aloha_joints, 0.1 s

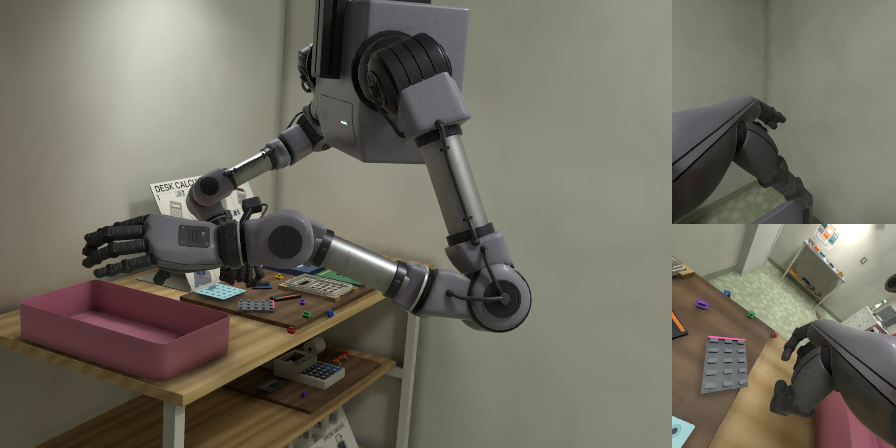R joints -34 60 108 84 -85 -126, 156 -452 866, 1 1 -100, -69 72 0, 17, tips 16 24 109, 23 68 109, 5 43 74, -11 40 66, -27 37 60. L joints -25 20 138 14 -30 44, 436 250 1125, 61 -53 -59, -79 -33 -52, 96, tips 15 12 123, 26 -105 124, 5 -106 125, -16 -106 122, -40 -102 103. Torso joints 574. Base. Camera 480 1364 1433, -28 -94 -21, -96 27 7
[-0.439, 0.351, 2.408, 0.237, -0.517, 0.776, 1.00, 0.015, 0.012, 0.123, 0.026, -0.105, 0.124, 0.005, -0.106, 0.125, -0.016, -0.106, 0.122, -0.040, -0.102, 0.103, -0.602, 1.046, 1.879, 1.474, -1.480, -2.197, 0.17, 0.016, 0.024, 0.109, 0.023, 0.068, 0.109, 0.005, 0.043, 0.074, -0.011, 0.040, 0.066, -0.027, 0.037, 0.060, 0.574, 0.000, 0.000, 0.000]

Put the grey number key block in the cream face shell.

[-0.439, 0.351, 2.407, 0.236, -0.516, 0.776, 1.00, 0.015, 0.012, 0.123, 0.026, -0.105, 0.124, 0.005, -0.106, 0.125, -0.016, -0.106, 0.122, -0.040, -0.102, 0.103, -0.623, 0.949, 1.847, 1.256, -1.612, -2.455, 0.17, 0.016, 0.024, 0.109, 0.023, 0.069, 0.109, 0.005, 0.043, 0.075, -0.011, 0.040, 0.065, -0.027, 0.037, 0.059, 0.574, 0.000, 0.000, 0.000]
